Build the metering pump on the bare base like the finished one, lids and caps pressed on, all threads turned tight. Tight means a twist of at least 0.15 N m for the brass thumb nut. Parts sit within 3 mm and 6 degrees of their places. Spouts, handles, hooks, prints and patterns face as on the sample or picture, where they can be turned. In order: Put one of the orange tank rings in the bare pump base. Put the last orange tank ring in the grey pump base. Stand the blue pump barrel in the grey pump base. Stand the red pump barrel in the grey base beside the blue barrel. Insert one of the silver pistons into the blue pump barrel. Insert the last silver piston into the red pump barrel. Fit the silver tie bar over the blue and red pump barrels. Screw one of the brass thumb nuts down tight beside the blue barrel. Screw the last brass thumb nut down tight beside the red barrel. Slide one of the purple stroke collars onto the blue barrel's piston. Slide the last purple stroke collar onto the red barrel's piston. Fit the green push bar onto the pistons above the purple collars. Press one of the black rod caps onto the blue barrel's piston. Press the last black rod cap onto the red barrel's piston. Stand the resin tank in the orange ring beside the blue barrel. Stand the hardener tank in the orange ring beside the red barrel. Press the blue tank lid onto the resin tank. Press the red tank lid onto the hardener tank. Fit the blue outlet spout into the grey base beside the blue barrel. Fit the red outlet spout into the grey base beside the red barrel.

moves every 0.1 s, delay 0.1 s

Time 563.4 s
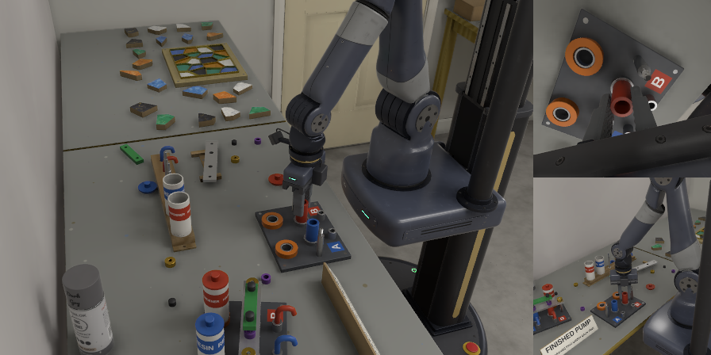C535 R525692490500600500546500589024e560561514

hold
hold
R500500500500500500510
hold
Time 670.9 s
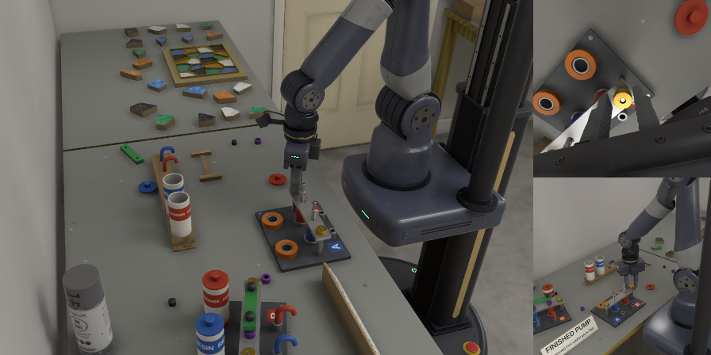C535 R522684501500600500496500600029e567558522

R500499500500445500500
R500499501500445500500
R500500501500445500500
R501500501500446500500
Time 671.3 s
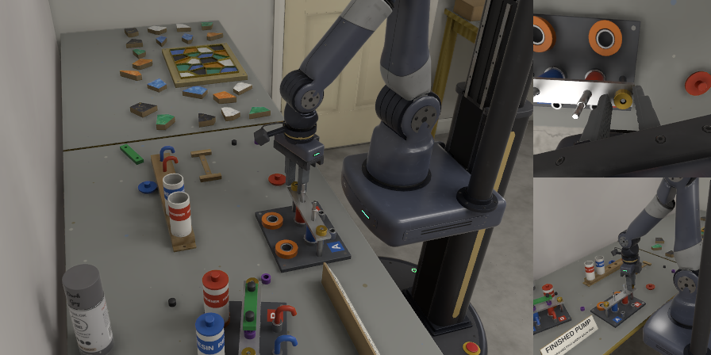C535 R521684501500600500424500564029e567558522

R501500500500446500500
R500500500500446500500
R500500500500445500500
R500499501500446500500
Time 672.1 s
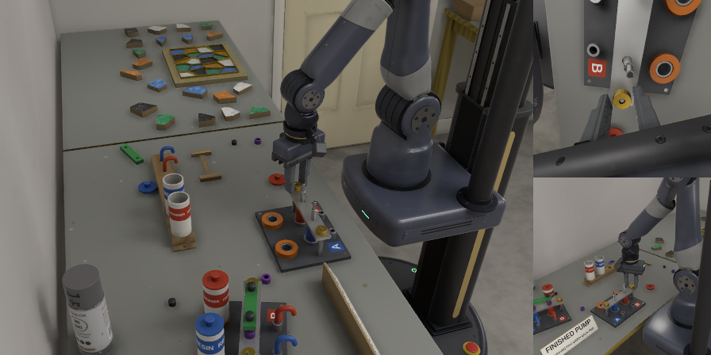C535 R522684501500600500441500420029e567558522

R500500500500446500500
R500500501500452500500
R500500501500464500483
R500499501500494500500
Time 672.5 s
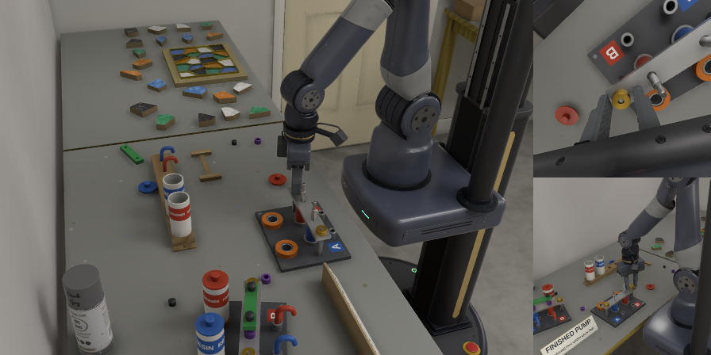C535 R522684501500600500516500401028e567558522

R500499500500523500500
R500499500500543500500
R500499500500552500500
R500499500500555500500
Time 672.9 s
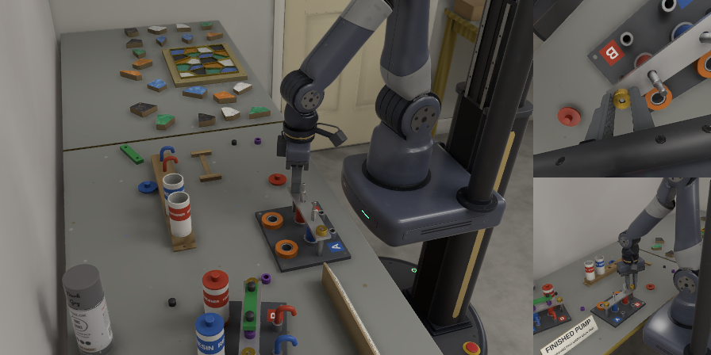C535 R522684501500600500473500404021e567558522

R500499500500554500500
R500499500500555500500
R500500499500554500500
R500500499500555500500
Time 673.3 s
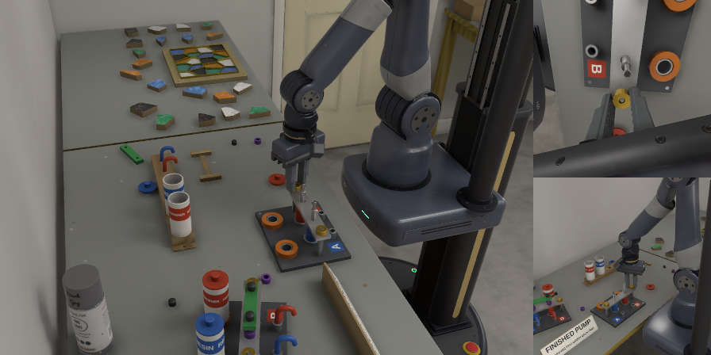C535 R522684501500600500407500463021e567558522

R500500499500555500500
R500500500500555500500
R500500500500554500500
R500500500500555500500
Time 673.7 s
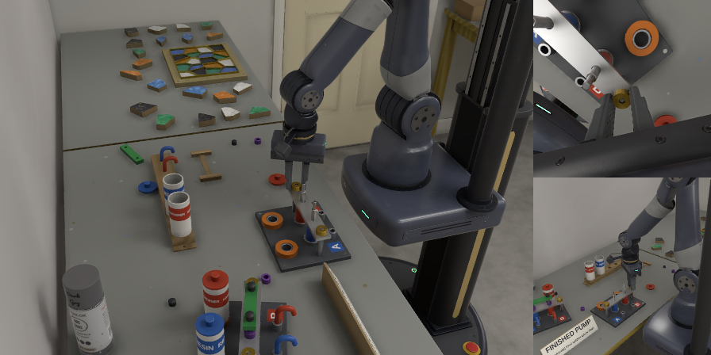C535 R522684501500600500406500533021e567558522

R500500499500555501500
R500500499500555501500
R500500499500555500500
R500500500499555500500
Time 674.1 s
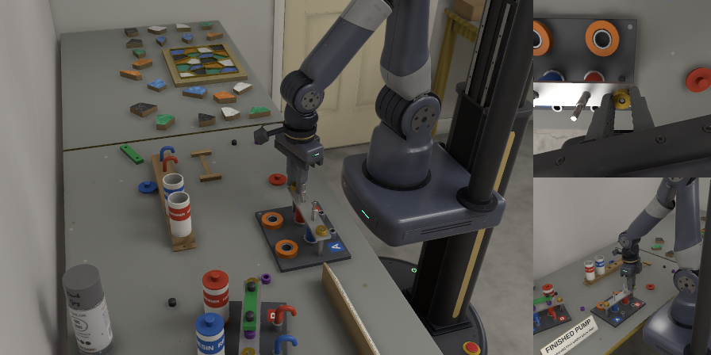C535 R522684501500600500460500592021e567558522

R500500500499555500500
R500500500500555500500
R500500499500554500500
R500500499500555500500
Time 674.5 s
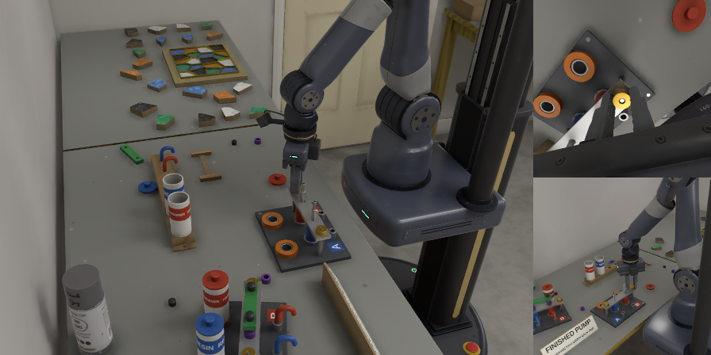C535 R522684501500600500540500592021e567558522

R500500499500554500500
R500500500500555500500
R500500500500554500500
R500500500500554500500
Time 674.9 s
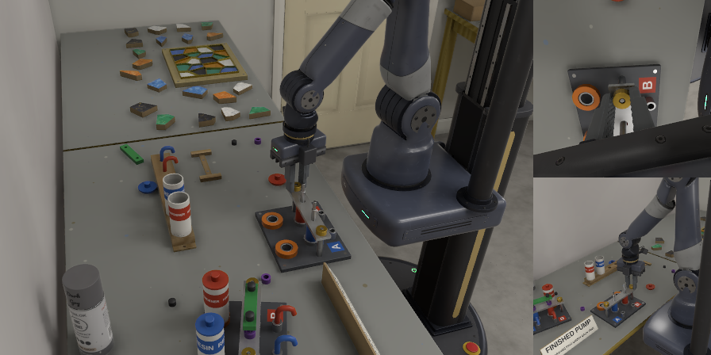C535 R522684501500600500594500534021e567558522

R500500500500555500500
R500500500500555500500
R500500500500553500500
R500500500500548500500
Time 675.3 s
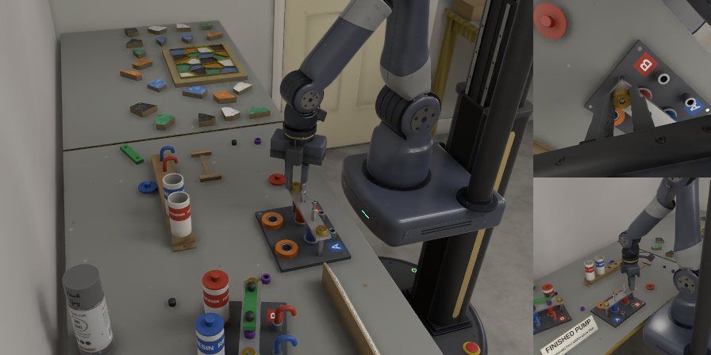C535 R522685501500600500589500455021e567558522

R500500500500540500500
R500500500500523500500
hold
hold
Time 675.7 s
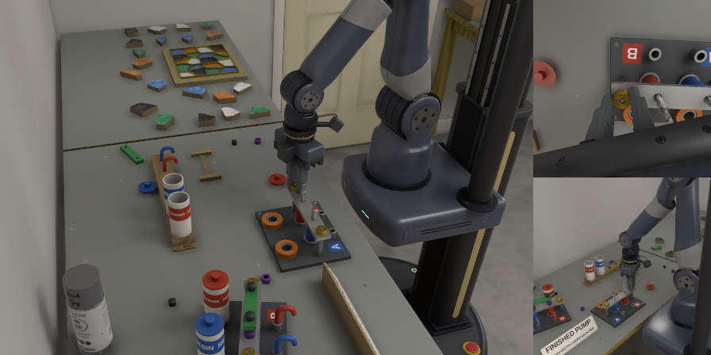C535 R522685501500600500558500419021e567558522

hold
R500500500500484500510
R500500500500467500508
R500500500500455500500
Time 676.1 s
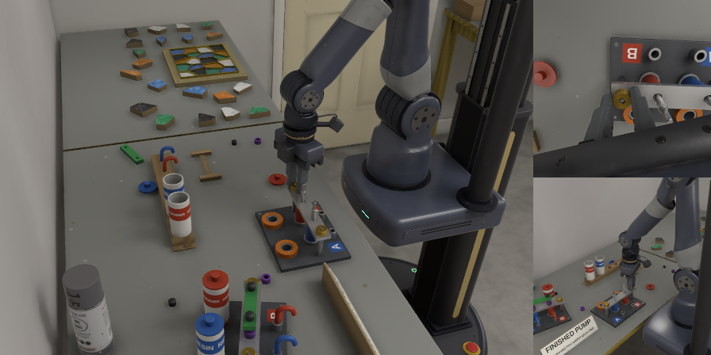C535 R522685501500600500576500435029e567558522

R500499500500449500500
R500499500500446500500
R500500501500446500500
R501500501500446500500
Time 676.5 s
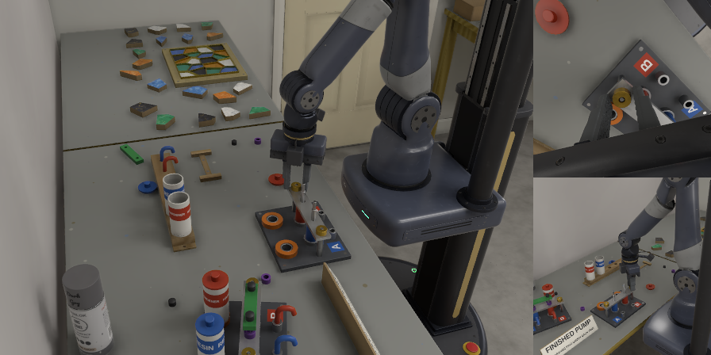C535 R521684501500600500600500498029e567558522

R501500501500445500500
R500500500500445500500
R500500500500446500500
R500499500500445500500
